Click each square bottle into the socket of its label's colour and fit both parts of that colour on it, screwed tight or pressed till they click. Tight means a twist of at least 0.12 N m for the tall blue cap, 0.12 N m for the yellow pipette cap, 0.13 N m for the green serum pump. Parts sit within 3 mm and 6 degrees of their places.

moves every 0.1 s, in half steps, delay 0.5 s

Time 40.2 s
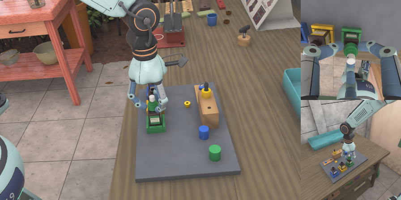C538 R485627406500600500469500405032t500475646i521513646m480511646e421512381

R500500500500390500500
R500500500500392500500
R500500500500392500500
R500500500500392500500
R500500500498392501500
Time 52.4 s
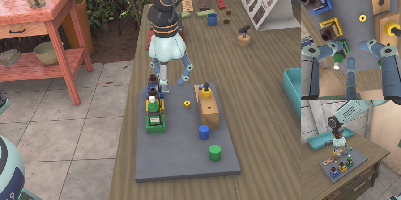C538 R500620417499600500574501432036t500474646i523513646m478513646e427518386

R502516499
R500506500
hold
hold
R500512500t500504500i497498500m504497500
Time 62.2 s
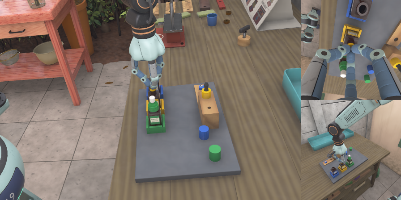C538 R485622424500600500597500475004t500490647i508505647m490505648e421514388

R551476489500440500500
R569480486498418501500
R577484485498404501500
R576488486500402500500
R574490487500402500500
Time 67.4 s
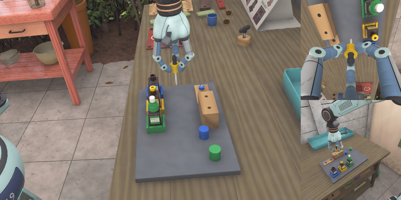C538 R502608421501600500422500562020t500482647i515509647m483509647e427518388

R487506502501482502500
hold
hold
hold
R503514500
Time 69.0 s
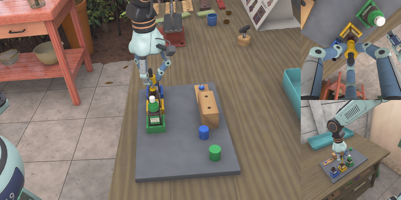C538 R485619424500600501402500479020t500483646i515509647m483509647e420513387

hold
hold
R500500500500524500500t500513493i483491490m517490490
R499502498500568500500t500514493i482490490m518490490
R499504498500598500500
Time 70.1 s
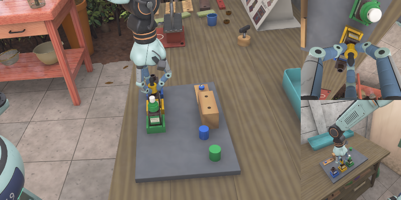C538 R485625424500600500402500521019t500483646i515509647m483509647e423515388

R498502501498610501500
R498502501500610500500
R498504501500610500500
R498504501500610500500
R498502501501612502500
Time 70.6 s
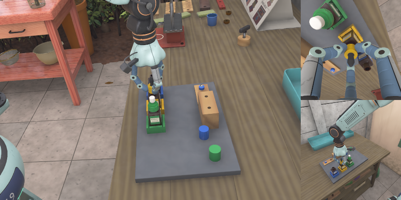C538 R485626424500600501468499595019t500483646i515509646m483509647e422515388

R498502501501608502500
R500504500500610500500
R498504501500610500500
R498502501500612500500
R500502500500610500500
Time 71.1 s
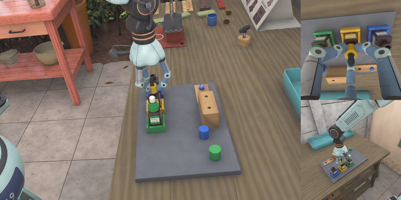C538 R485626424500600500565500576019t500483646i515509647m483509647e422515389

R500504500500612500500
R500504500501610502500
R500504500501610502500t499512494i481491489
R500502500500610500500
R500502500500610500500
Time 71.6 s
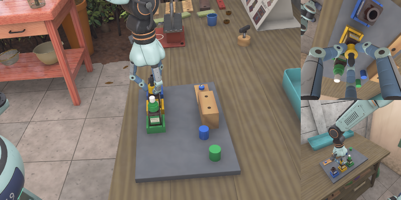C538 R485626424500600500599500484019t500484646i515509647m483510647e422515389

R500504500500608500500
R499504498500612500500
R499502498500610500500
R499502498500610500500
R500502500500586500500
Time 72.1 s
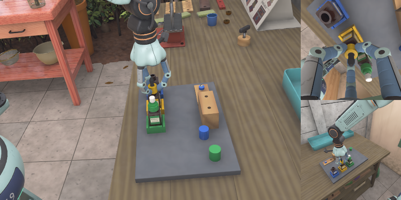C538 R485626424500600500537500407019t500483646i515509647m484510647e423515389

R500502500500540500500t499513494i482492490m518489489
hold
hold
R498500501t499510496i486494493m514492493
R498498501500494500500t500503499i495498498m505497498
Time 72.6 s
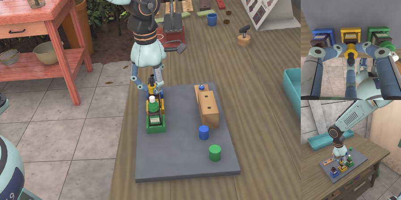C538 R485626424500600500448500415019t500483646i515509647m484509646e423515389

R498498501500482500500t500499500i501500500m499501500
R498500501500466500500t500497500i502501500m497502500
R498500501500436500500t500495500i504502500m496503500
R500500500500408500500t500494500i506504500m495503500
R500500500500394500500i506503499m497502500
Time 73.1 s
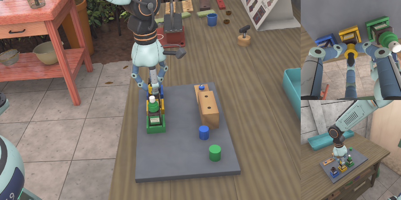C538 R485626424500600500426500433019t500483646i515509646m484509646e423515389

R500500500500390500500i504502500
R500500500500388500500i501500500
R500500500500390500500
R500500500500392500500
R500500500500390500500
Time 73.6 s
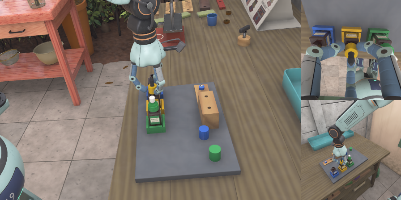C538 R485626424500600500464500407029t500477647i519511647m480512647e423515389

R500500500500390500500
R500500500500392500500
R500500500500392500500
R500500500500392500500
R500500500500390500500
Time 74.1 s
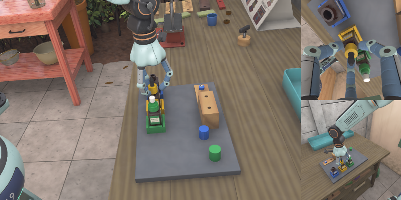C538 R485626424500600500561500421035t500475647i522513647m478512647e423515389

R502500499500390500500
R502500499500390500500
R500500500498392501500
R498500501500392500500
R500500500500392500500
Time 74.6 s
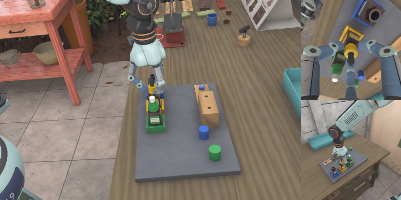C538 R485626424500600500599500511035t500475647i522513647m478512647e423515389

R500500500500390500500
R500500500500390500500
R500500500500390500500
R500500500500392500500
R500500500500392500500
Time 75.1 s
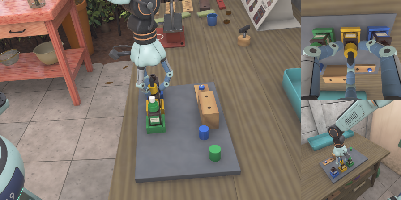C538 R485626424500600501543500590035t500475647i522513647m478512647e423515389

R500500500500390500500
R500500500500392500500
R500500500502390499500
R500500500502390499500
R500500500500398500500
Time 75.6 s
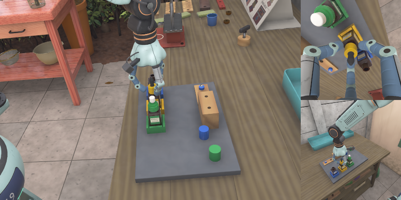C538 R485626424499600500454499589035t500475647i522513647m478512647e423515389

R500500500500436500500
hold
hold
hold
Rt500505500i495497500m504498500
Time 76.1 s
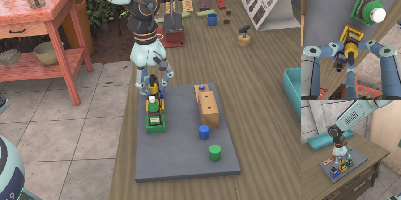C538 R485626424499600501400499496035t500475647i522513647m478512647e423515389

R500500500500504500500
R500500500500510500500t500505500m504498500
R500500500500520500500t500505500i495497500m504498500
R500500500500554500500t500505500i495497500m504498500
R500502500500590500500t500503500i499500500m504497500
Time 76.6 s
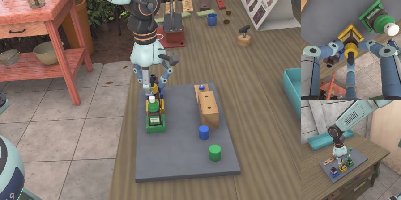C538 R485626424499600501405500469034t500475647i522513647m478512647e423515389

R498502501500608500500t500504498i494497497m504497498
R498502501500608500500t500511495i485492492m513492493
R500502500498610501500t500518491i477488486m520488487
R500500500498610501500t500519490i476487485m521487486
R500500500500612500500
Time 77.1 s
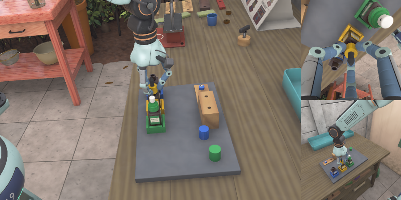C538 R485626424500600501400500499022t500481647i517509648m483510647e423515389

R500500500500610500500
R500500500500612500500i478487486
R500500500500610500500
R498500501500610500500
R498500501500612500500
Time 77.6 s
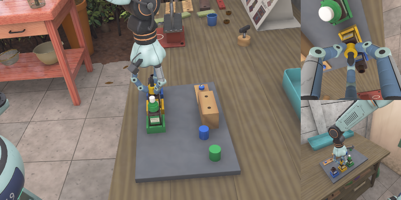C538 R485626424500600500439500579019t500482647i515509646m485509646e423515389

R500500500500610500500
R500500500500612500500
R498500501500610500500
R498500501500610500500
R498500501500612500500
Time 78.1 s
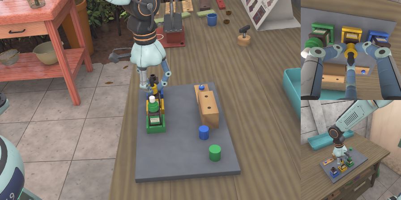C538 R485626424500600500546500589019t500483646i515509646m485509646e423515389

R500500500500612500500
R500500500500610500500
R500500500500612500500
R498500501500612500500
R498500501500610500500
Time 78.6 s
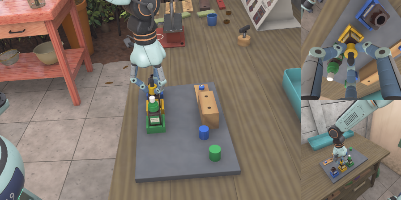C538 R485626424500600500599500516019t500483646i515509646m485510646e423515389

R500500500500610500500i478486486m520485487
R500500500500612500500
R500500500500612500500
R500500500500610500500
R500500500500612500500
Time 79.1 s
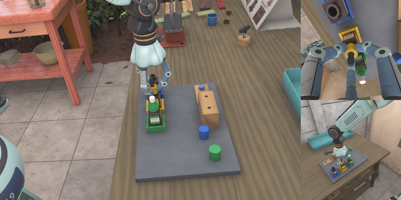C538 R485626424499600500556500417019t500483646i515509646m485510646e423516389

R500500500500602500500
R498500501500564500500
R498500501500524500500
Rt500516492i481488488m516487489
Rt500514493i483489490m514488491
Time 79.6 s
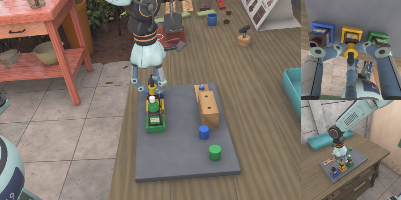C538 R485627424499600501466500406019t500483646i515509646m485509646e423516389

Rt500510496i488492494m510492495
Rt500504498i496497498m504497498
R500500500500494500500t500499500i501501500m499501500
R500500500500484500500t500497500i502502500m498502500
R500500500500468500500t500496500i504502500m496503500
R500500500500436500500t500494500i506503500m494503500
R500500500500408500500m495502500
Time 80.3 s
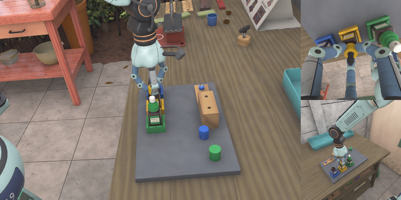C538 R485627424500600501426500433020t500482647i516508647m485509646e423515389

R500500500500394500500t500497500i502502500m497501500
R500500500500392500500
R500500500500392500500
R500500500500392500500
R500500500500390500500
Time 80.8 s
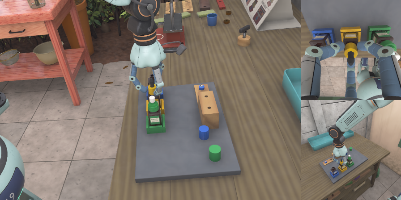C538 R485626424499600501454500411031t500476647i521511647m480512646e423515389

R500500500500392500500
R500500500500390500500
R500500500500392500500
R500500500500394500500
R500500500500400500500
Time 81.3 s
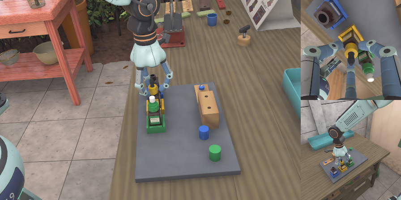C538 R485626424499600500550500414035t500474647i522513647m478513646e423515389

R500500500500438500500
R500500500500476500500
hold
hold
R500500500500502500500t500506500i495497500m504498500
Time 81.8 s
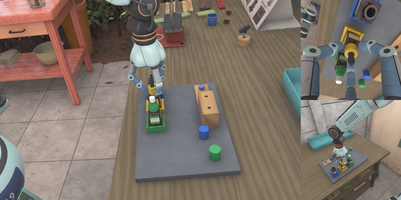C538 R485627424500600500599500488035t500474647i522513647m478513646e423515389

R500500500500504500500
R500500500500510500500t500506500i495497500m504498500
R500500500500520500500t500506500i495497500m504498500
R500500500500554500500t500506500i495497500m504498500
R501500502500590500500t500501499i499499499m504498500
R501502502500606500500t500506497i492496496m505496497
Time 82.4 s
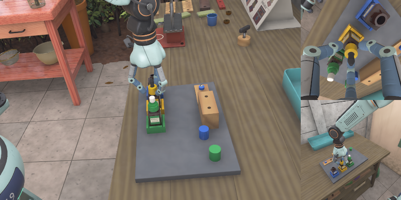C538 R485626424500600500599500515034t500475647i521513647m478512646e423515389

R502502499500610500500t500515492i480489488m517489490
R502500499500612500500t500524487i471484480m527483481
R500500500500610500500t500526485i468483477m529483478
R500500500500612500500
R500500500500610500500m528482479
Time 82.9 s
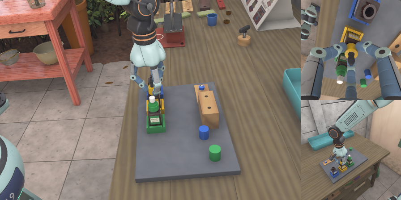C538 R485626424500600500597500475022t500482648i517509648m483511647e423515389

R500498500500610500500t500519490i474489484m521484486
R502498499499610498500t500517491i475492486m517484488
R502500499499612498500t500520489i471492483m519481485
R500500500500500500500t500522487i466494480m519476483
Ri465497480m517473483
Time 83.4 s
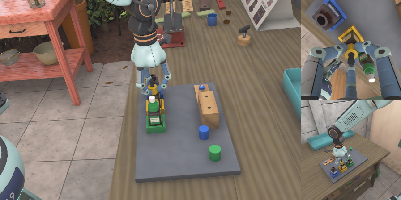C538 R485627424499600500528500404018t500484646i516507646m485511646e423516389

hold
Ri467497481m519473482
hold
Rt501521488
Rt500510495i484496493m511488493
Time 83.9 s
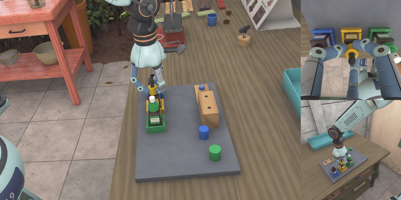C538 R485627425500600500459500409019t500484646i518502646m489515645e423516389

R497502500t500499500i500499500m501500500
Rt500498500i502501500m498501500
R498500501t500496500i503503500m496502500
R498488501t500494500i504507500m493501500
R500470500t500494500i504507500m491499501
R503444500i502508500m495497501
R507422503i500504500m497497501
R530438515
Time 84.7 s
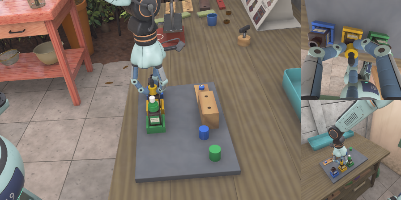C538 R485627424500600500468500405023t500481646i520503646m487516646e423516389

R563482531
R586522543500498500500
R589546543
R582556540
R581560539i499501500
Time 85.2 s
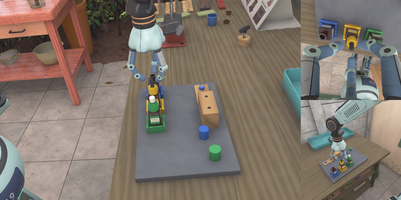C538 R486614425500600500468500405034t500475646i523512646m479513647e419512387

R578562538499498498500
R570560534
R553550527
R532536514
R515522507
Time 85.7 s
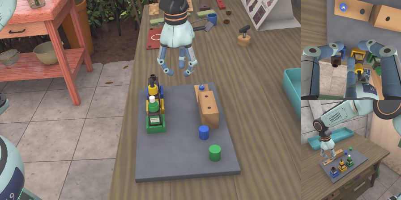C538 R508621436499600500469500405034t500475646i522512646m479513647e434529396

R504510502502500499500
hold
hold
R502516499
R503532500
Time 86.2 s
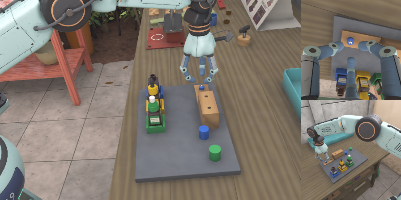C538 R522634443499600499470499405034t500475646i521513646m479513647e446553405

R501534502
R500526500
R500514500
hold
hold
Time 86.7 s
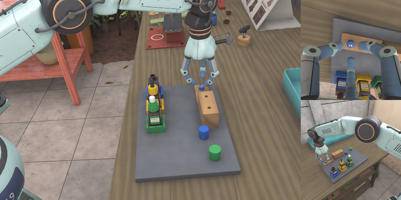C538 R522637443500600500470500405034t500475646i521513646m479513647e447555405

hold
Rt500504500i497498500m504497500
hold
Rt500504500i496498500m505497500
Rt500504500i496498500m500499499
Rt500504500i496498500
Rt500504500i496497500m498501500
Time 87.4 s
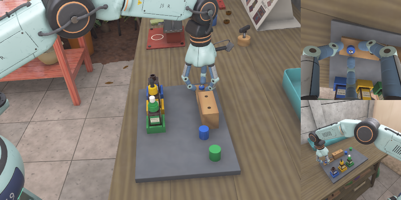C538 R522641443500600500470500405034t500475646i521513646m479513647e448557405

Rt500504500i496497500
Rt500504500i496497500
Rt500504500i496498500
Rt500501500i499500500m501500500
Rt500503499i496497498m505497498
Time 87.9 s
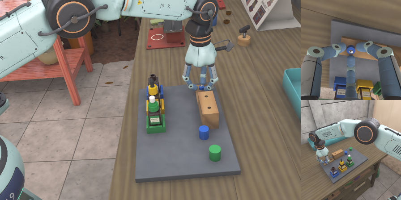C538 R522641443500600500470500405024t500481646i517510646m481510646e448557405

Rt500505497i493495495m509495496
hold
Rt500506497i492494496m506496497
Rt500507497m505497498
Ri492494496
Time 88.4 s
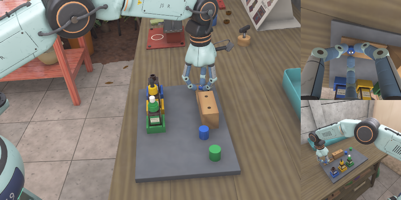C538 R522641443500600500470500405019t500485647i513508647m480511647e448557405

hold
R497492500
R496478501m505497498
R480462499
R454452500
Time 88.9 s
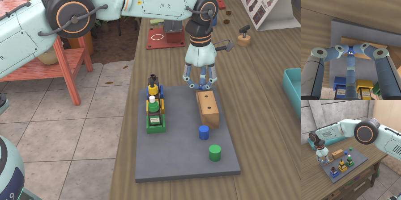C538 R522641443500600500470500405013t500486646i511507646m486508644e448557405

R431446499
R420448500t500507497i492492495
R415450501t500508496i490491494m507497497
R417452500t500509496i489491493m508496496
R417456500t500510495i489491493
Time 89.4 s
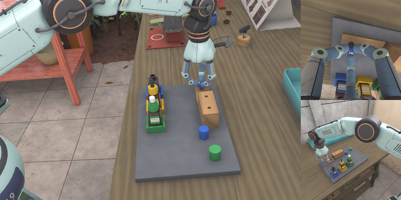C538 R520637443500600500470500405012t500487646i511507646m487508645e446553405

R421464499
R437476500
R461490500i489490493
R480500499t500508496i491491494m506497497
Rt500506497i493493495m504498498
